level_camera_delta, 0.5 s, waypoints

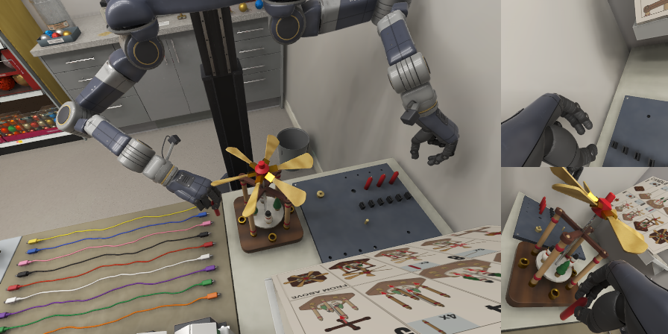R -165 581 372, 24 97 -8, 91 -25 -32, 5, tips 14 37 124, 24 58 125, 6 55 125, -10 43 56, -22 42 51. L 416 508 435, 0 100 0, -88 0 48, 21, tips 15 -29 124, 23 -65 125, 6 -65 125, -10 -41 66, -21 -39 60. Base. Camera 708, -7 76 65, 100 9 0

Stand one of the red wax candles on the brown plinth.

R531520496500543501495t503512496i498491497m500497498r499500500l500500500 L500500500t500500500i500500500m500500500r500500500l501500499 B500500500
